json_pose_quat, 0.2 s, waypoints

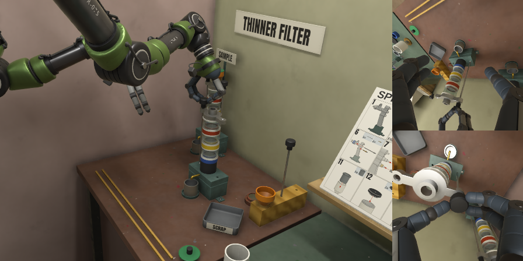R 621 24 302, 0 1 -100, -39 92 1, 21, tips 0 -19 129, 12 20 131, -12 19 130. L 445 100 289, 23 -40 -89, 47 84 -26, 90, tips 0 54 146, 12 -53 147, -12 -53 147. Base. Camera -16 -846 695, 52 74 -42, 83 -55 5
{"right": {"position": [0.621, 0.024, 0.302], "rotation": [0.001, 0.202, -0.979, -0.006], "gripper": 0.021, "thumb": [0.000, -0.019, 0.129], "index": [0.012, 0.020, 0.131], "middle": [-0.012, 0.019, 0.130]}, "left": {"position": [0.445, 0.100, 0.289], "rotation": [0.160, 0.220, 0.946, -0.174], "gripper": 0.090, "thumb": [0.000, 0.054, 0.146], "index": [0.012, -0.053, 0.147], "middle": [-0.012, -0.053, 0.147]}, "base": [0.000, 0.000, 0.000]}

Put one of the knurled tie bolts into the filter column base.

{"right": {"position": [0.621, 0.024, 0.303], "gripper": 0.020, "thumb": [0.000, -0.018, 0.129], "index": [0.012, 0.018, 0.131], "middle": [-0.012, 0.020, 0.130]}, "left": {"position": [0.445, 0.101, 0.288]}}
